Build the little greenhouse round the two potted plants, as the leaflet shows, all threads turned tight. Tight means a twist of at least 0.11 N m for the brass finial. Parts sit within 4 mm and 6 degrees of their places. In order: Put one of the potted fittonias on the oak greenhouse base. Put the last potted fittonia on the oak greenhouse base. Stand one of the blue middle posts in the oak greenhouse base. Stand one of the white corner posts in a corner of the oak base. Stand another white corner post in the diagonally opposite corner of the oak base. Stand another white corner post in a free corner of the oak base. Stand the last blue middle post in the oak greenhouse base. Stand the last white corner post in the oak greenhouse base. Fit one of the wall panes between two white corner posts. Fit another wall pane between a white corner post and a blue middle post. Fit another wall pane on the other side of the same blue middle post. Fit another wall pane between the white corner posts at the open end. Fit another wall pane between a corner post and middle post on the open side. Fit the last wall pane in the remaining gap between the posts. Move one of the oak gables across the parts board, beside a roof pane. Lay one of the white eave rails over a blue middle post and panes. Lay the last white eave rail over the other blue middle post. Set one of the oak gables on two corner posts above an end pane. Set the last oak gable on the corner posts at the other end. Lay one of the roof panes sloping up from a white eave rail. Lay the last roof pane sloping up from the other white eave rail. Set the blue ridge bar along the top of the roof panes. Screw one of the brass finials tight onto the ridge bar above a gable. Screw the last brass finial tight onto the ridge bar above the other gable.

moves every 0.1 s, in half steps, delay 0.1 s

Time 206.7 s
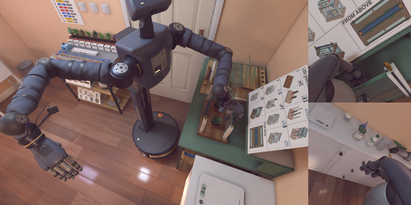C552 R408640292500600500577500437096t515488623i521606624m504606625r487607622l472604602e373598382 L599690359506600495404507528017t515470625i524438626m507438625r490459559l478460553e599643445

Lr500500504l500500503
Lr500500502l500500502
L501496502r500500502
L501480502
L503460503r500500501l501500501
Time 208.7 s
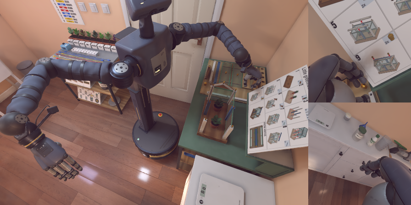C552 R408640292500600500577500437096t515488623i521606624m504606625r487607622l472604602e373598382 L639676411504600493406506533020t515471625i524436626m507436626r490460566l479461559e599628503

L563500586500502500500
L564500584500502500500
L564500584498502501500
L564500584498502501500
L564500584500502500500
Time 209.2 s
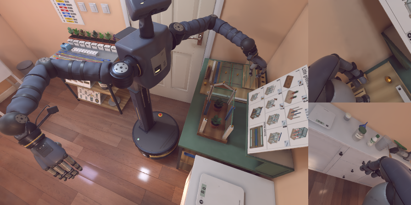C552 R408640292500600500577500437096t515488623i521606624m504606625r487607622l472604602e373598382 L656676434503600492407505535020t515471625i524436626m507436626r490460566l479461559e592623517

L564502584500502500500
L563508583
L559518578500502500500
L550528567e500500500
L533536543e505498496
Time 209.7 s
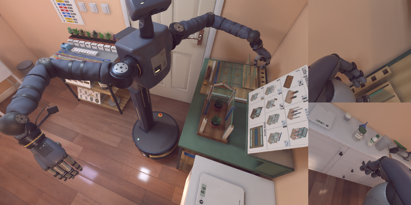C552 R408640292500600500577500437096t515488623i521606624m504606625r487607622l472604602e373598382 L673678456502600492407505537020t515471625i524436626m507436626r490460566l479461559e589622521

L514536517500500500500e505502493
L503524503
hold
hold
hold
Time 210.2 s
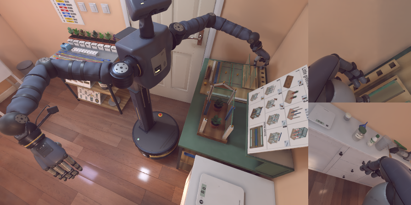C552 R408640291500600500577500437096t515488623i521606624m504606625r487607622l472604602e373598382 L677685462501600492407504537020t515471625i524436626m507436626r490460566l479461559e590622520

L497512500499500498500
L494528499499500496500
L496538501
L498540501499500498500
L500536500
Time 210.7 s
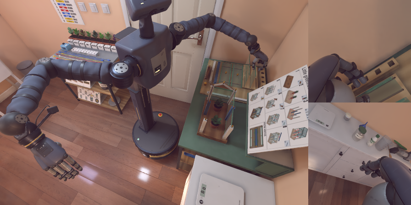C552 R408640292500600500577500437096t515488623i521606624m504606625r487607622l472604602e373598382 L677690462503600491407506537020t515471625i524436626m507436626r490460566l479461559e590623520

L499530498
L500518500
hold
hold
Lt500495500i500505500m500505500
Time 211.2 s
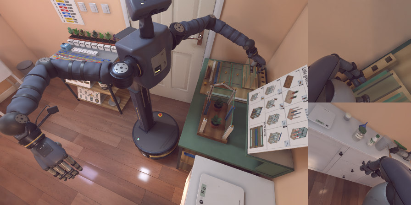C552 R408640292500600500577500437096t515488623i521606624m504606625r487607622l472604602e373598382 L677696462504600491407507537020t515471625i524436626m507436626r490460566l479461559e590625519

Li500506500m500506500
Lt500495500i500506500m500506500
Lt500495500i500507500m500506500
Lt500495500i500506500m500506500
Lt500495500i500507500m500506500
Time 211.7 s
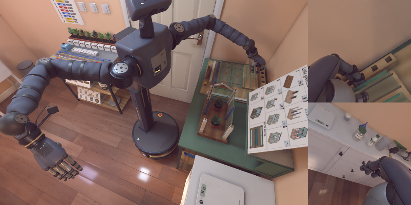C552 R408640292500600500577500437096t515488623i521606624m504606625r487607622l472604602e373598382 L677696462504600491407507537005t515464625i524444626m507444626r490460566l479461559e590625519

L500498500t500495499m500505499
L500488500i499504499m499502499
L500476500t501488496i498506497m499504497r500499498l500500499
L500470500t502482493i498509496m499507496r500500497l500500497
L499470498t502481492i498509496m499508495
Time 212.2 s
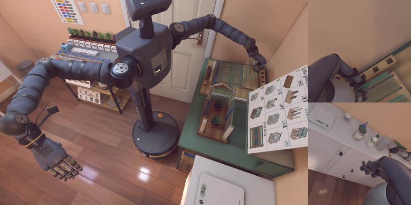C552 R408640292500600500577500437096t515488623i521606624m504606625r487607622l472604602e373598382 L677693462504600491407507537000t515462625i524448626m506447625r490460565l479461559e590624519

Lt502481492i498510496m499509495r500500497
L500492500t502482493i497510496r500500497l501499498
Lm500509496l501499498
Lr500500497l501499498
L500498500l500500498
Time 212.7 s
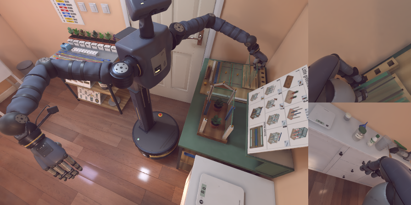C552 R408640292500600500577500437096t515488623i521606624m504606625r487607622l472604602e373598382 L677690462504600491407507537000t515461624i524448626m506447625r490460561l479460555e589623520

L500480500500504500500
L499456498500508500500r500499497l500500498
L493428495500512500500
L488406489500516500500
L482398481500520500500r500499499l500499499
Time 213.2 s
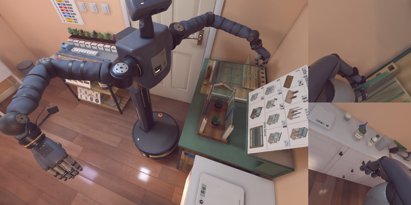C552 R408640292500600500577500437096t515488623i521606624m504606625r487607622l472604602e373598382 L676678461503600491410507543000t515461624i524448626m506447625r490459557l479460552e588621522

L475400469500522500500
L463410455500524500500
L453420446500526500500r499498499
L442438436500526503500
L436452429500528503500
